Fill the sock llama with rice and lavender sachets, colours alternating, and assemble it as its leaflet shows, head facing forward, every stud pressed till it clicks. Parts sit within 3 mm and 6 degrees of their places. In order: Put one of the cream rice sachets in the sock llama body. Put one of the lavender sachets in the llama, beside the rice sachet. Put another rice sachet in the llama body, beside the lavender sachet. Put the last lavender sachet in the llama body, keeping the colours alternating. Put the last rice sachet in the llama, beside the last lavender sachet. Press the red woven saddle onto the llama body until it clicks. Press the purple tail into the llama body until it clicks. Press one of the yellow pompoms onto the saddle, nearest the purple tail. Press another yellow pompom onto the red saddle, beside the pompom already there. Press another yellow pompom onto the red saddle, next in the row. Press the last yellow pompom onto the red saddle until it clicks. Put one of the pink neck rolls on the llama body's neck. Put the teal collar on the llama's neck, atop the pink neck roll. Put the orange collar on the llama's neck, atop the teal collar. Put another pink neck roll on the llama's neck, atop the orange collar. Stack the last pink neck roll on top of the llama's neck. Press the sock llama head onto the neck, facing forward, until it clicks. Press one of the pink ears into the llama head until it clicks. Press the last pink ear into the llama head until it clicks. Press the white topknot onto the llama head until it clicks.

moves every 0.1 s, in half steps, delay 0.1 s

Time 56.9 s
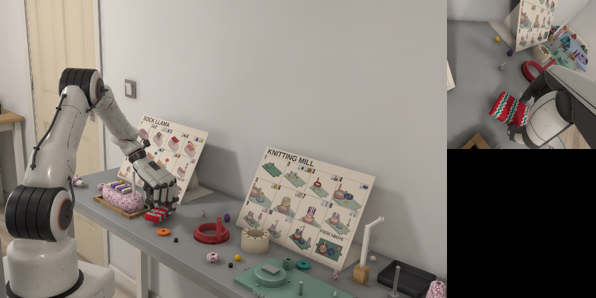C517 R453672630500600500593500464030t522529676i522600678m509562597r486557587l471556578e411555549

R492442547500466500500m500500496r500501496l500501497
R487464574499466498500m500500496r499501496l500501497
R482476593499464498500m500500496r499501496l500501497
R477476600500464500500
R480476600501466502500m500502498r500502498l500501498
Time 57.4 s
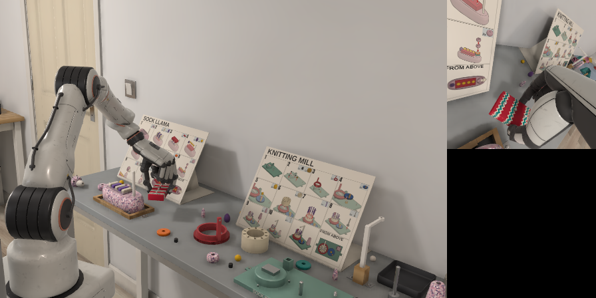C517 R448661651500600498600500497030t522529677i522600678m509562591r486558581l469558574e409559552

R481476599503466500500
R475478588503464500500
R468476579503462500500m500501499r499502499
R453476557504464502500
R439476533504464502500
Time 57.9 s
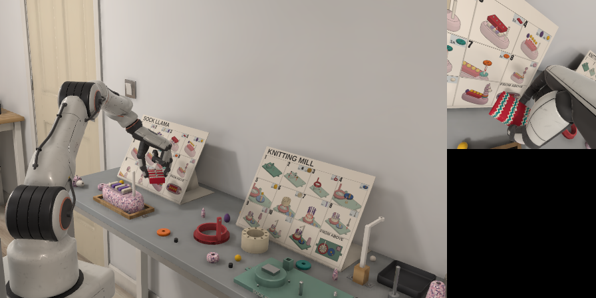C517 R440655673501600497595500530032t522529677i522600678m509564589r486560580l469559572e407568559

R422476501506466501500
R409478472506468501500
R405482450504470502500
R410490444502472503500
R431510455502472503500
